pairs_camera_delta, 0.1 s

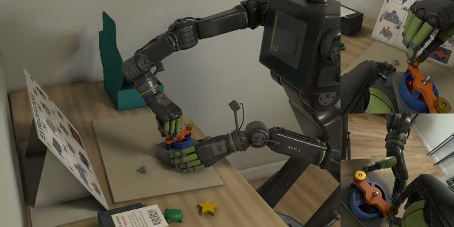R -5 63 1186, -4 88 47, 87 26 -42, 7, tips 15 31 124, 15 63 126, 6 44 74, -10 40 66, -22 40 59. L 50 113 1227, -65 17 74, 68 -32 66, 96, tips 17 17 121, 22 -111 121, 6 -110 125, -11 -103 123, -28 -104 103. Base. Camera 1529, 5 -88 -48

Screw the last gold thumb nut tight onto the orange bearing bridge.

R: position x=+0 y=+0 z=+0 grip=-7 thumb thumb_x=+1 thumb_y=+11 thumb_z=-4 index index_x=+2 index_y=-12 index_z=-4 middle middle_x=+0 middle_y=+0 middle_z=-2 ring ring_x=+0 ring_y=+0 ring_z=-3 little little_x=+1 little_y=+0 little_z=-3 | L: position x=+0 y=+1 z=+0 rotation rx=+0.2 ry=+0.0 rz=-0.3 thumb thumb_x=-2 thumb_y=-13 thumb_z=+3 index index_x=-3 index_y=+14 index_z=+4 middle middle_x=+0 middle_y=+11 middle_z=+1 ring ring_x=+0 ring_y=+0 ring_z=+0
